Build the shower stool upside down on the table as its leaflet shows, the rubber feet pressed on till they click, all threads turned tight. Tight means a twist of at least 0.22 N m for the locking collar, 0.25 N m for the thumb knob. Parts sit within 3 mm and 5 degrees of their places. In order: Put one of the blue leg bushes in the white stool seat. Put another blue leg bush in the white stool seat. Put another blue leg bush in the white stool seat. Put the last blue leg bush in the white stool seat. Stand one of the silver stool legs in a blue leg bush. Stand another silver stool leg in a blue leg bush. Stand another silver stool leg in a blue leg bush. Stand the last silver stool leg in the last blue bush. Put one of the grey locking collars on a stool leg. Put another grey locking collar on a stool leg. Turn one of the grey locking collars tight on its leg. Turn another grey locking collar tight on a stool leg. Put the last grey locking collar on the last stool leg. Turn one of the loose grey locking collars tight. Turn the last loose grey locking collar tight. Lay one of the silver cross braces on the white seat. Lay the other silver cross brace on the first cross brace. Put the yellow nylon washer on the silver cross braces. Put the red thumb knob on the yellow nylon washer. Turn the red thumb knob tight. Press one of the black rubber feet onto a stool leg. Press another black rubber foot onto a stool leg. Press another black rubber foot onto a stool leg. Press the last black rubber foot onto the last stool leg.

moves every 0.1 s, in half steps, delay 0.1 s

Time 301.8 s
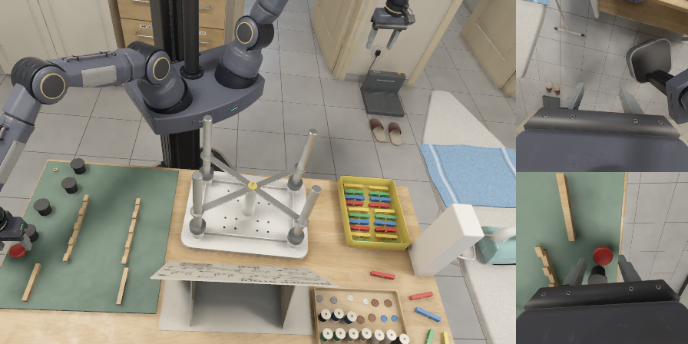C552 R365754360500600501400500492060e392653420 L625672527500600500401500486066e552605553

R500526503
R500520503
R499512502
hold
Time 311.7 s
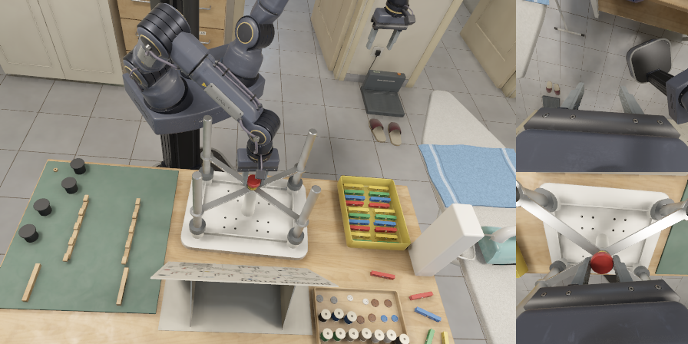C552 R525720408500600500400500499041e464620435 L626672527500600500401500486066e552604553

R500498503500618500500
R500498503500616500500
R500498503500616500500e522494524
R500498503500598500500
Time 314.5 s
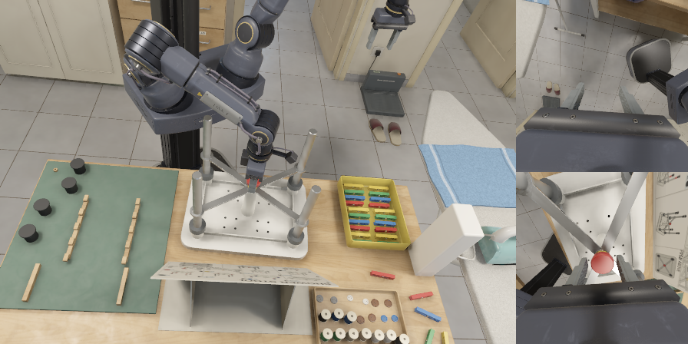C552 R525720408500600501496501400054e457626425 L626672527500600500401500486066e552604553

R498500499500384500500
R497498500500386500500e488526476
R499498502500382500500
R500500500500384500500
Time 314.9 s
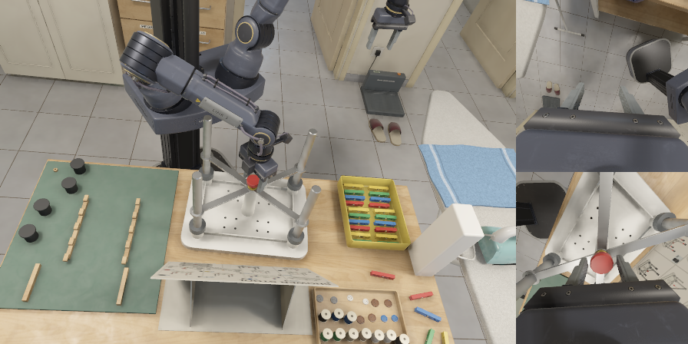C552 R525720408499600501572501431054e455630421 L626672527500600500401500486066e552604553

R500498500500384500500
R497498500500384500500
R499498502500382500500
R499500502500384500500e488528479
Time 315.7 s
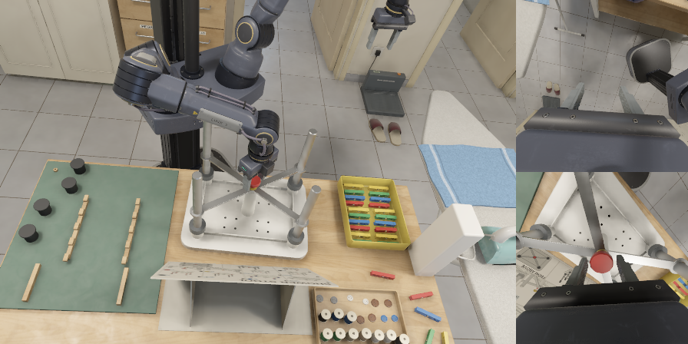C552 R526720408499600500563500578054e451640413 L626672527500600500401500486066e552604553

R499498502500468500500
R497500500500486500500
hold
hold
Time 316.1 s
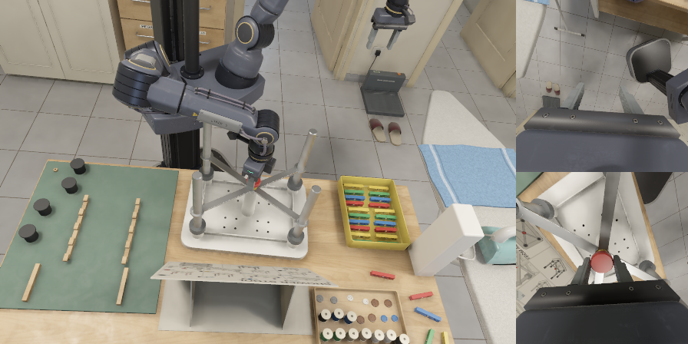C552 R526720408499600500540501592041e450641413 L626672527500600500401500486066e552604553

hold
R499500502500500500496
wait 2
R499500502500512500500
R499500502500526500500
R499500502498546499500
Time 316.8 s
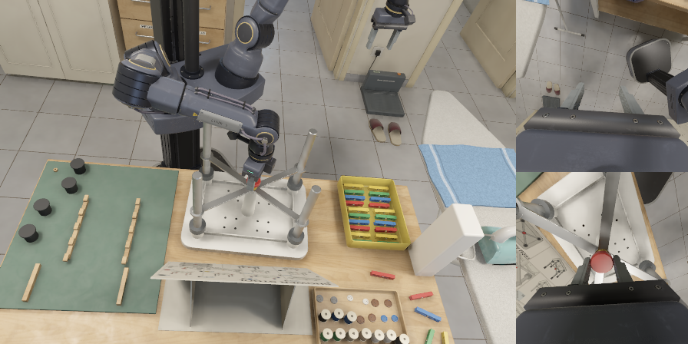C552 R526720408499600500543501590041e450641413 L626672527500600500401500486066e552604553

R497500500498566499500e504492505
R499500502500590500500
R499500502500608500500
R499500502500614500500
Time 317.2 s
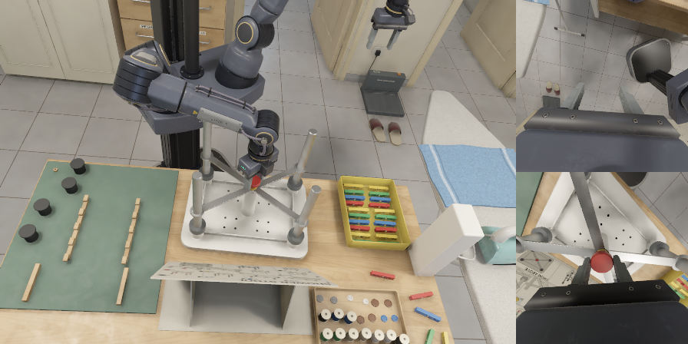C552 R526720408499600500579501562041e451639414 L626672527500600500401500486066e552604553

R498500503500616500500
R498500503500618500500
R498500503500616500500e509482514
R499500502500616500500
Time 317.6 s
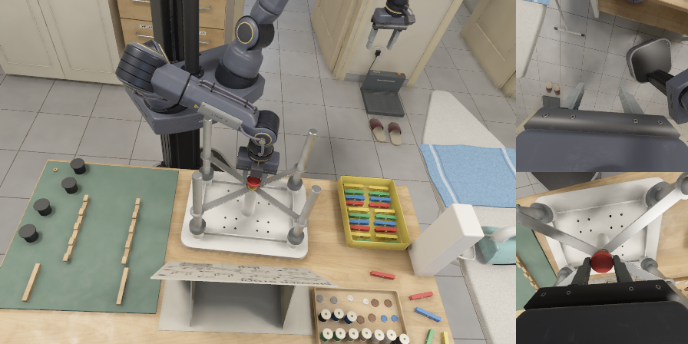C552 R525720408499600501598501482041e453633418 L626672527500600500401500486066e552604553

R500500503500618500500
R500500503500616500500
R500500503500614500500
R500500503500618500500
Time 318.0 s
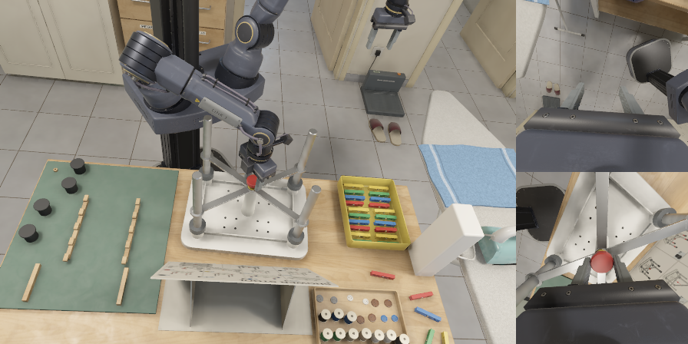C552 R525720408500600501552501415041e455629422 L625672527500600500401500486066e552604553

R500500503500616500500e513484520
R500500503500618500500
R502500501500618500500
R502500501500616500500
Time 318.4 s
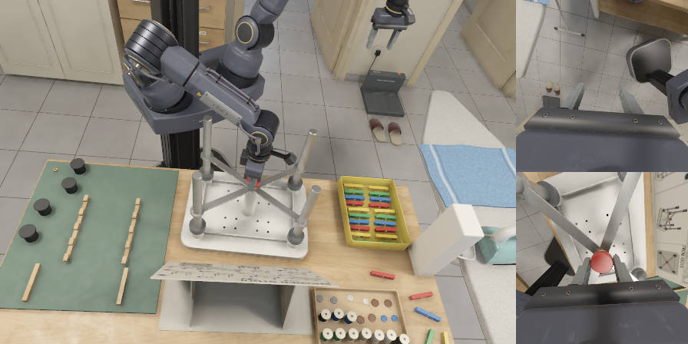C552 R525720408500600501470501405041e458625427 L625672527500600500401500486066e552604553

R502500501498616499500
R502500501498616499500
R500500500500614500500e517490520
R500500500500618500500
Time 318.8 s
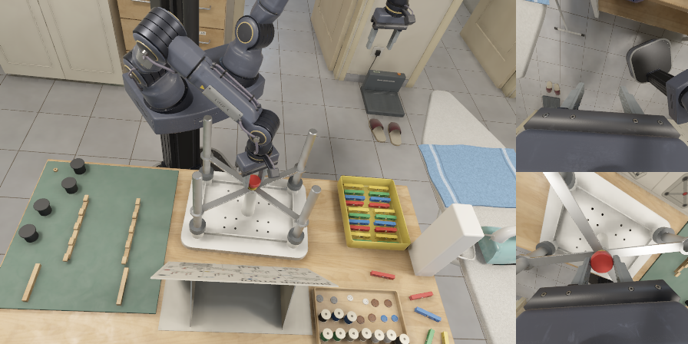C552 R525720408501600500409501459041e462621432 L626672527500600500401500486066e552604553

R500500500498618499500
R500500500498620499500
R500500500500616500500
R498500499500616500500
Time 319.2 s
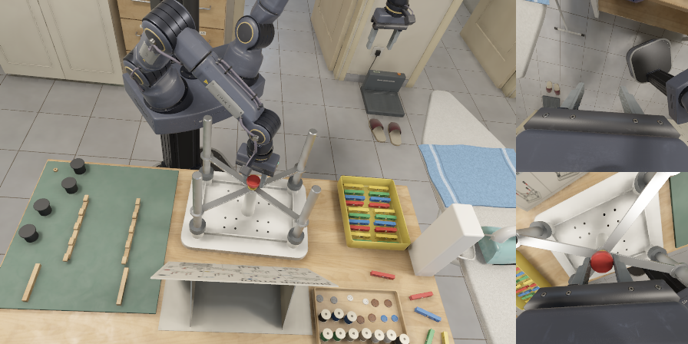C552 R526720408501600500409501542041e466618438 L626672527500600500401500486066e552604553

R498500499500614500500
R498500499500598500500
R498500499500578500513e515498514
R497500500500552500500
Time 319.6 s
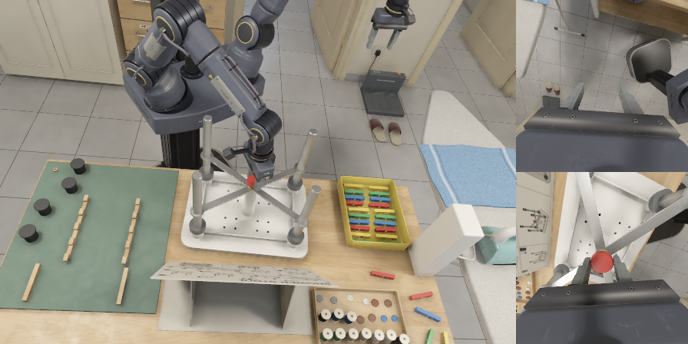C552 R526720408500600500467501594041e471617444 L626672527500600500401500486066e552604553

R497500500500530500500
R497500500500504500500
R497498500500480500500
R497498500500454500500
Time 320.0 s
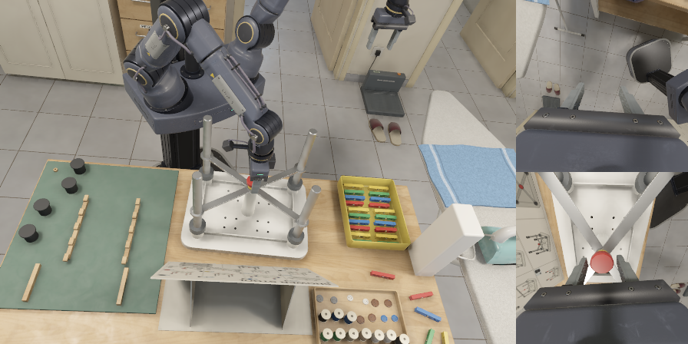C552 R526720408500600500491500600054e472616445 L626672527500600500401500486066e552604553

R497498500500432500500
R496498502500410500500
R496498502500394500500
R496500502500386500500
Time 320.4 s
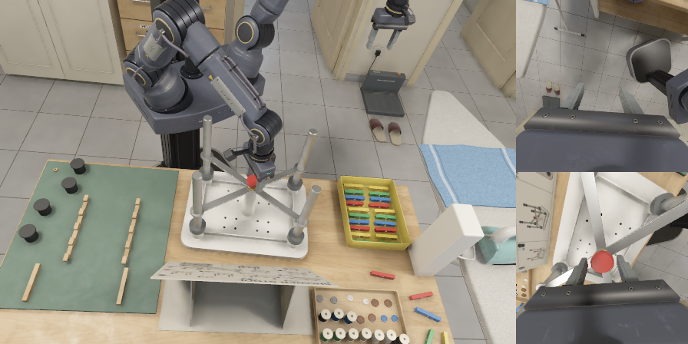C552 R526720408500600499447501585054e470617442 L626672527500600500401500486066e552604553

R497500500500384500500
R497498500500382500500e475514466
R497498500500384500500
R497498500500384500500
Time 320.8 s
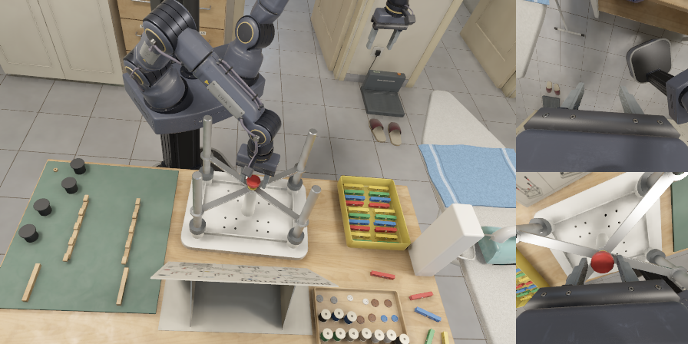C552 R526720408500600499401500517054e465619436 L626672527500600500401500486066e552604553

R497500500500384500500
R497500500500384500500
R494500501500384500500
R497498500500382500500
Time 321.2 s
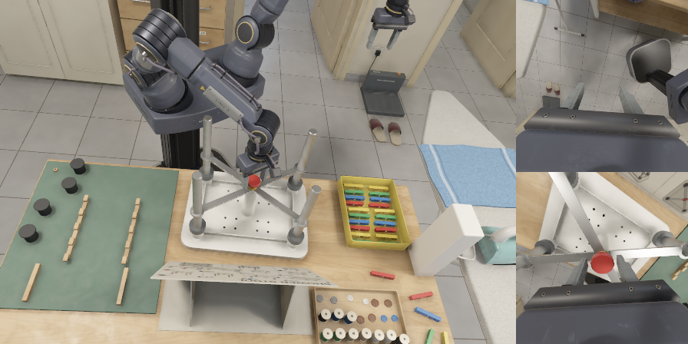C552 R526720408501600500422500438054e461622430 L626672527500600500401500486066e552604553

R497500500500386500500
R497500500500384500500e484526471
R497498500500384500500
R498498499500384500500
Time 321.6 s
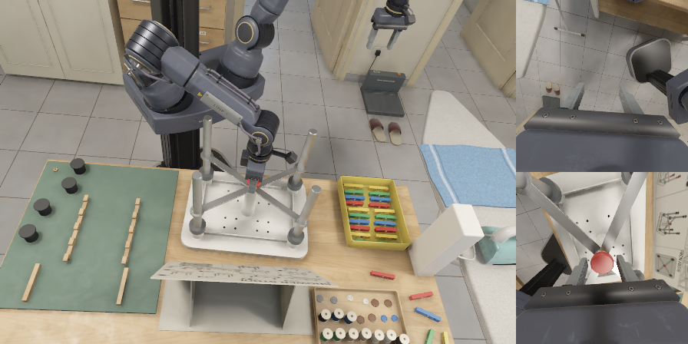C552 R525720408500600500496501400054e457626425 L626672527500600500401500486066e552604553

R500500500500384500500
R498500499500384500500
R497498500500382500500
R499498502500384500500
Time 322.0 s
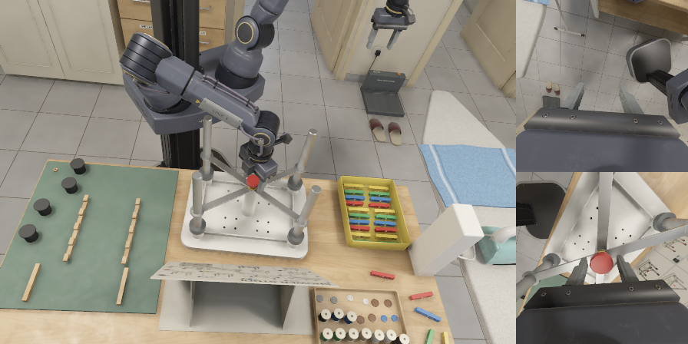C552 R526720408500600501572501431054e455630421 L626672527500600500401500486066e552604553

R499498502500384500500e490526477
R498500499500384500500
R497500500500386500500
R499498502500384500500
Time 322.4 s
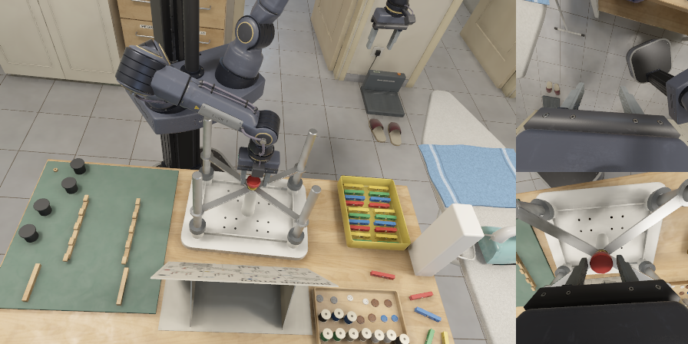C552 R526720408499600500600501509054e452635416 L626672527500600500401500486066e552604553

R499498502500386500500
R499500502500402500500e492524484
R497500500501422498485
R497500500501448498500
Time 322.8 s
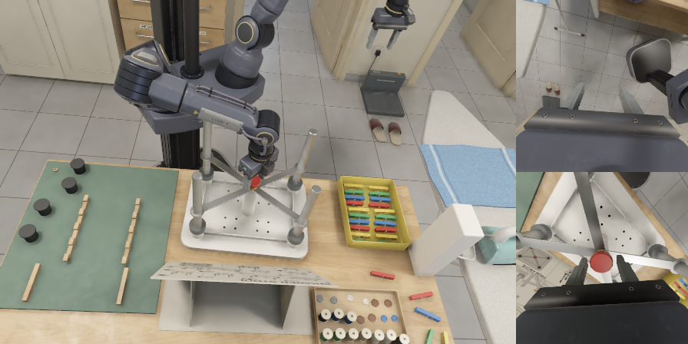C552 R526720408499600499563501577054e451640413 L626672527500600500401500486066e552604553

R497498500500468500500
hold
R499498502500496500500
hold
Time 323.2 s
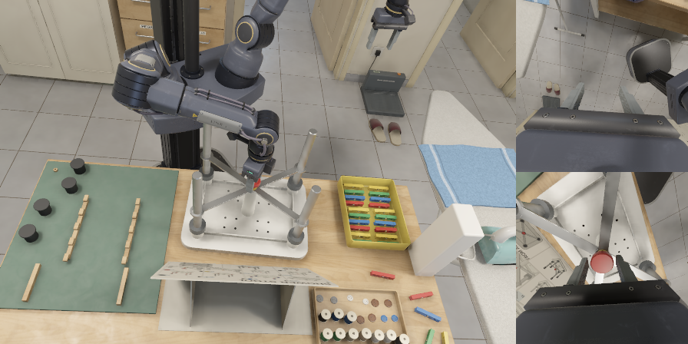C552 R526720408499600500540501592044e450642412 L626672527500600500401500486066e552604553

R499498502498500499497
hold
hold
R499498502500510500500
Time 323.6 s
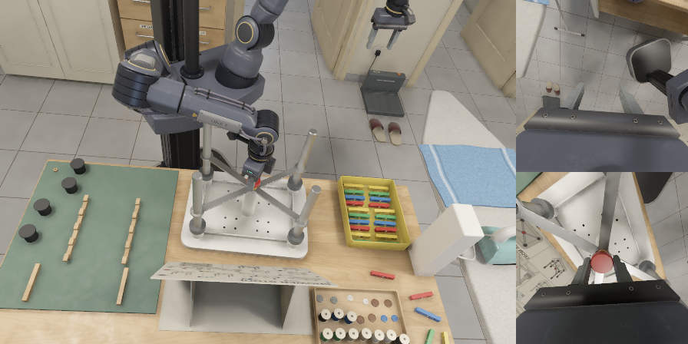C552 R526720408499600499540501592041e450641412 L626672527500600500401500486066e552604553

R499498502500526500500
R499498502500548500500
R499498502500568500500
R499500502500590500500e506488509
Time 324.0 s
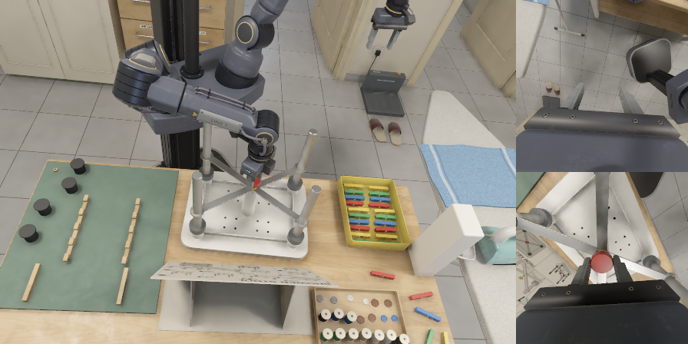C552 R526720408499600499556501583041e451640413 L626672527500600500401500486066e552604553

R499500502500604500500
R499500502500614500500
R499498502500616500500
R499498502498618499500
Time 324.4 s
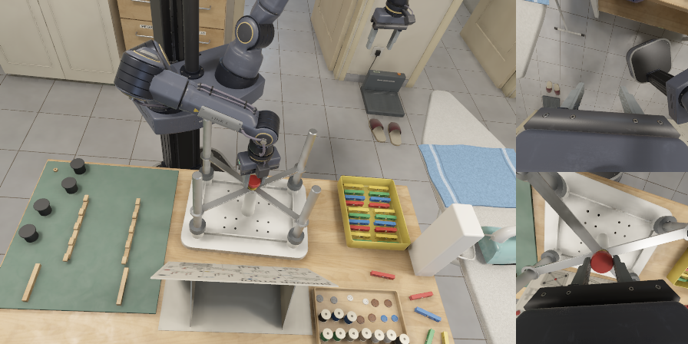C552 R525720408499600500597501525041e452636416 L625672527500600500401500486066e552604553

R499498502498618499500e508480516
R499500502500616500500
R499500502500618500500
R500500503498618499500
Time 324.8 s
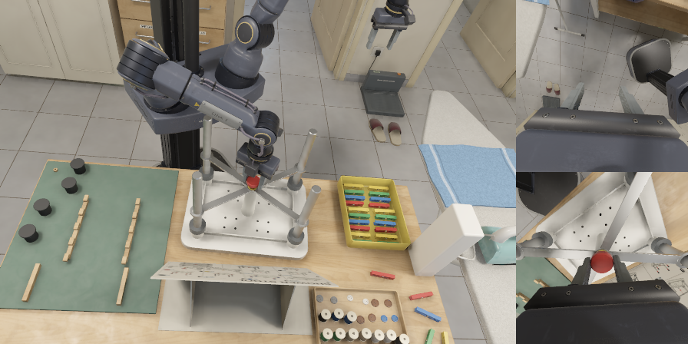C552 R525720408499600501583501444041e454632419 L626672527500600500401500486066e552604553

R500500503498616499500
R500500503501616498500
R500498503501618498500
R500498503500616500500e513484520
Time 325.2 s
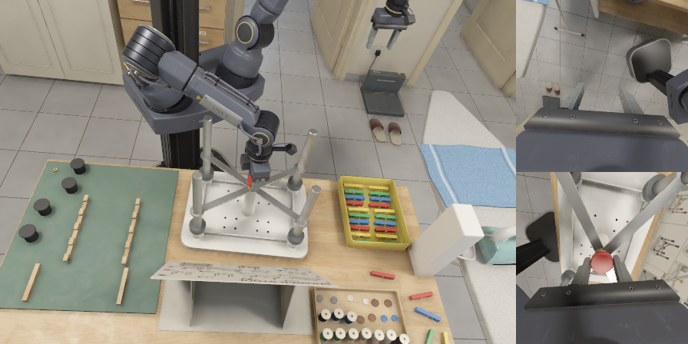C552 R525720408500600501512501401041e457627424 L625672527500600500401500486066e552604553

R502498501500616500500
R502498501498618499500
R502498501498616499500
R500498500500616500500
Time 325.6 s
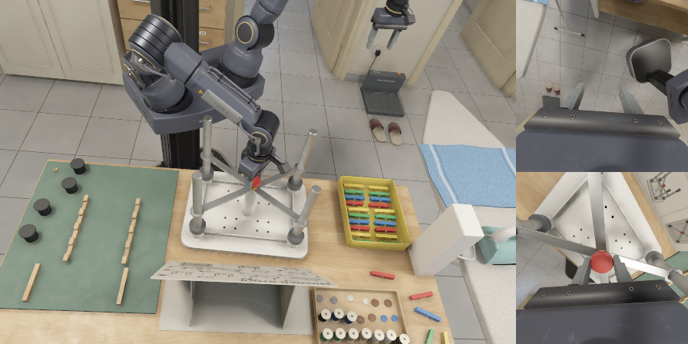C552 R525720408500600500433501426041e460623429 L625672527500600500401500486066e552604553

R500498500500616500500
R500498500498618499500
R500498500498618499500e519490524
R500498500500618500500
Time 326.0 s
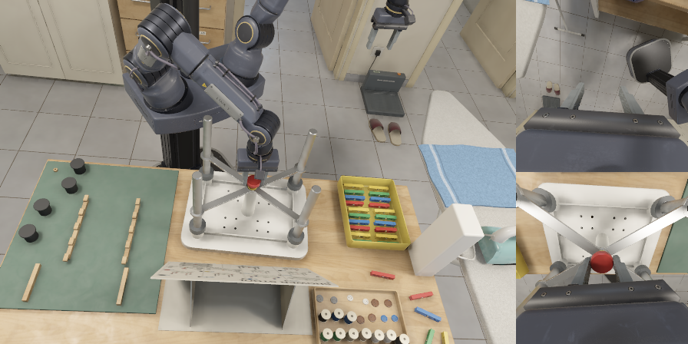C552 R525720408501600500400501501041e464620435 L626672527500600500401500486066e552604553

R500498500500616500500
R500498500500616500500
R500498500500612500500
R498498499500600500500
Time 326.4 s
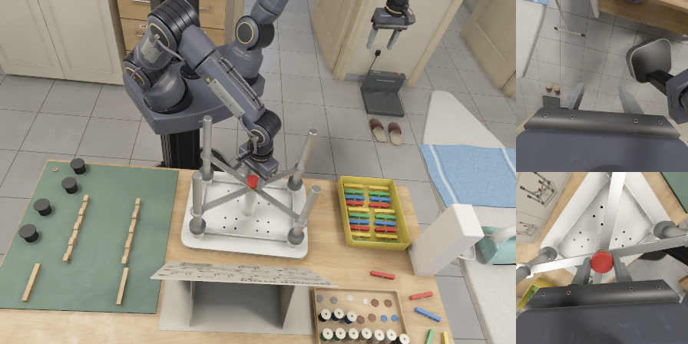C552 R526720408500600500434500575041e469618440 L626672527500600500401500486066e552604553

R497498500500578500513
R497498500500552500500
R499498502499530502500
R499498502499504502500
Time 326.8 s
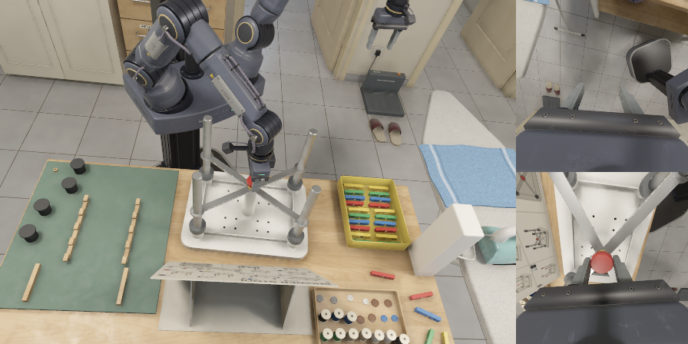C552 R526720408500600500487500599041e472617445 L626672527500600500401500486066e552604553

R499498502500480500500e491502488
R496500499500454500500
R496500499500432500500
R496500502500410500500
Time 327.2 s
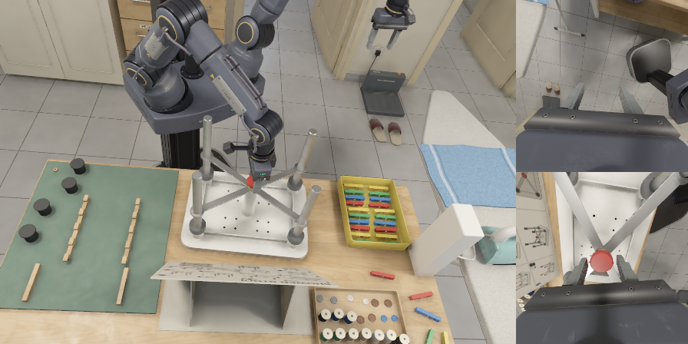C552 R526720408500600499476501597054e471617443 L626672527500600500401500486066e552604553

R496498502500394500500
R496498502500386500500
R497500500500384500500
R497500500500382500500
